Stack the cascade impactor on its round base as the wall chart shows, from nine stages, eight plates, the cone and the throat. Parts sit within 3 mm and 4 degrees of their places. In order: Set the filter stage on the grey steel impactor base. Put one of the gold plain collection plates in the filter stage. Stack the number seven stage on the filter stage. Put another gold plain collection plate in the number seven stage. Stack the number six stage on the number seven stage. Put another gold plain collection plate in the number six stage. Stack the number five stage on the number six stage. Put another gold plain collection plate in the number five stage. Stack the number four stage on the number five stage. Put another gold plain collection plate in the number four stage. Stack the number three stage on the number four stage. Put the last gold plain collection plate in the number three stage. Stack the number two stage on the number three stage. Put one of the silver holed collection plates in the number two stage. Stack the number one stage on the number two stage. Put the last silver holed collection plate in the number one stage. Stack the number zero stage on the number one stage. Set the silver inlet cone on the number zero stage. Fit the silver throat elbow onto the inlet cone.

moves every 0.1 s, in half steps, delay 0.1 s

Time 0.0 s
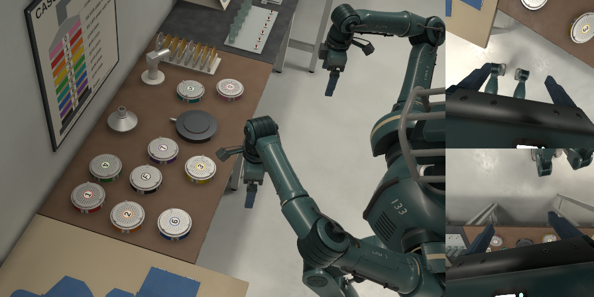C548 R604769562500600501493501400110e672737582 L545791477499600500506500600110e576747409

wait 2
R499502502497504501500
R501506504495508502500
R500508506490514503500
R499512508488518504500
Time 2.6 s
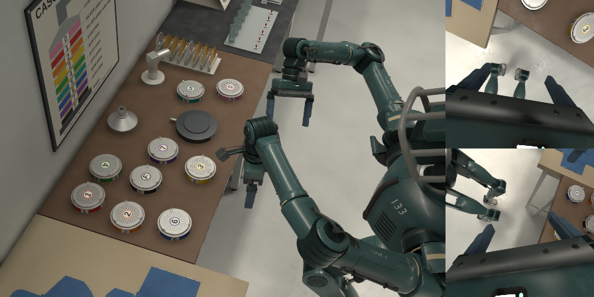C548 R575790534497580440405479476110e641774596 L545791477499600500506500600110e576747409

R483498463508518482500e463472489
R485500469510516484500e467466486
R488500475508514488500e475466487
R488500479508514490500e481472489
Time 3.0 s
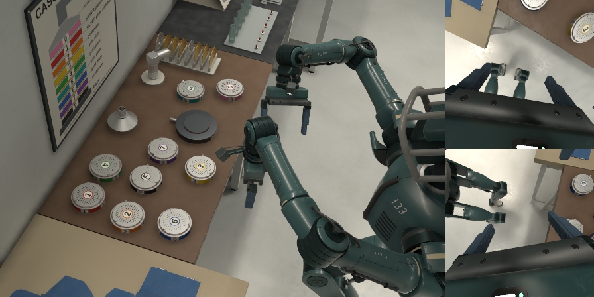C548 R572790526501583444401492486110e633767593 L545791477499600500506500600110e576747408

R493498485507512492500e484476490
R495500490506510494500e490482492
R496500494506508496500e492484493
R497500497
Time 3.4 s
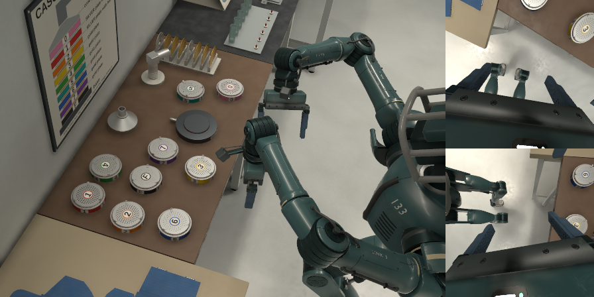C548 R570790523501586449400499496110e629762591 L545791476499600500506500600110e576747409

hold
R500500500
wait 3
R500492500e500492500 L500492500e500492500
R500478500e500478500 L500478500e500476500
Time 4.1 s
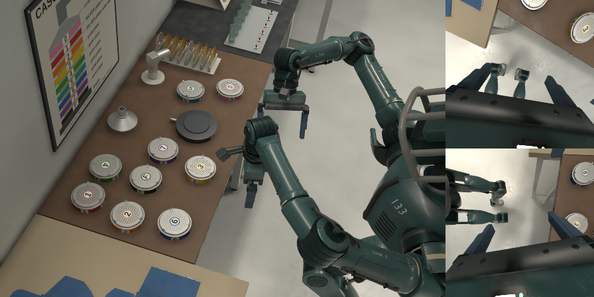C548 R570789522501587450400500497110e629761591 L545791477499600500506500600110e576747409

R500462500e500462500 L500460500e500462500
R500450500e500456500 L500450500e502454501
R500446500e498454499 L500448500e501452503
R500450500e498454499 L500450500e502454501
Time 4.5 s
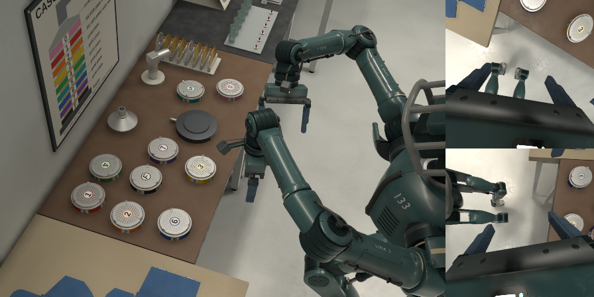C548 R570783522501587450400500497110e628754591 L545784477499600500506500600110e576740409

R500458500e500456500 L500458500e500458500
R500460500e500458500 L500460500e500458500
R501464498e502460501 L500464500e498460499
R501478498e501468503 L500476500e497470497
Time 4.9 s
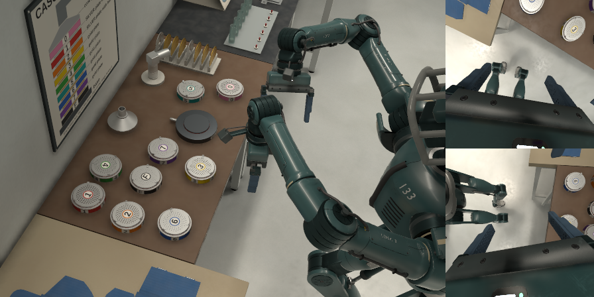C548 R569772522501587450400500497110e628744590 L545773476499600500506500600110e576730409

R500494500 Le499486497
L500502500
hold
hold
